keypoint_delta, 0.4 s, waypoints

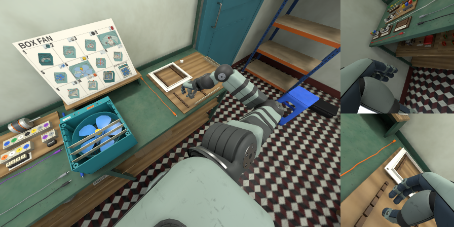R 95 533 483, -5 100 3, -58 -6 81, 17, tips 13 25 104, 20 54 105, 5 54 105, -8 34 55. L -494 470 -402, 0 100 0, 100 0 6, 81, tips 13 10 103, 18 -89 104, 3 -89 105, -11 -90 102. Base. Head -43 57. Camera 640, 0 84 54, 100 0 0

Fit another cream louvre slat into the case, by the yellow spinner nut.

R641536547514498490507501496t500499500i500500500m500501499r500500500 L500500500 B500500500
